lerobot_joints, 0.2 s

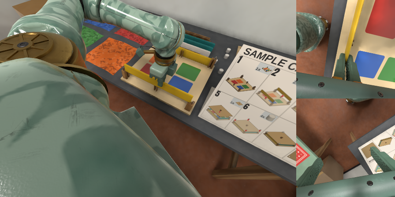R joints 139 58 -110 100 157 -126 85, 462 -334 336, 0 0 -100, 0 100 0, 110. L joints 95 73 -98 134 109 -98 24, 362 299 98, 2 1 -100, 92 38 2, 5. Torso joints 287. Base. Head 55 58. Camera 127 57 507, 30 44 -85, 82 -57 0
{"right_j1.pos": 139.2, "right_j2.pos": 58.4, "right_j3.pos": -109.6, "right_j4.pos": 99.7, "right_j5.pos": 157.1, "right_j6.pos": -126.4, "right_j7.pos": 84.6, "right_grip.pos": 100, "left_j1.pos": 94.8, "left_j2.pos": 73.4, "left_j3.pos": -98.0, "left_j4.pos": 133.6, "left_j5.pos": 109.5, "left_j6.pos": -98.3, "left_j7.pos": 23.7, "left_grip.pos": 5, "t1.pos": 286.7, "forward.pos": 0.0, "left.pos": 0.0, "turn_left.pos": 0.0, "pan.pos": 55.0, "tilt.pos": 57.9}

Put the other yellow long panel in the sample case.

{"right_j1.pos": 139.2, "right_j2.pos": 58.4, "right_j3.pos": -109.6, "right_j4.pos": 99.6, "right_j5.pos": 157.1, "right_j6.pos": -126.4, "right_j7.pos": 84.6, "right_grip.pos": 100, "left_j1.pos": 94.3, "left_j2.pos": 72.8, "left_j3.pos": -98.3, "left_j4.pos": 133.0, "left_j5.pos": 109.1, "left_j6.pos": -98.2, "left_j7.pos": 23.7, "left_grip.pos": 0, "t1.pos": 286.7, "forward.pos": 0.1, "left.pos": 0.0, "turn_left.pos": 0.0, "pan.pos": 55.0, "tilt.pos": 57.9}
